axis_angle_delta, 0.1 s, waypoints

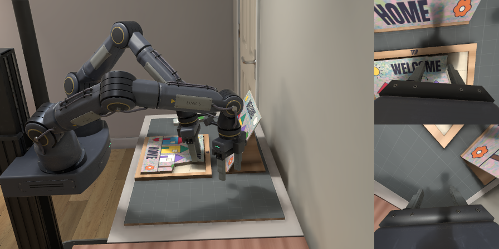R 623 -280 83, 0 0 -100, 68 74 0, 67. L 520 -83 46, 15 -2 -99, -18 -98 0, 58. Base. Camera 535 -1330 697, -3 92 -39, 100 1 -6

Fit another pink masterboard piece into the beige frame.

right position: 0.0 0.0 0.0
left position: 0.1 2.4 1.8; rotation: -0.38 -0.80 -0.46 0.8; gripper: 6.4
base: 0.0 0.0 0.0
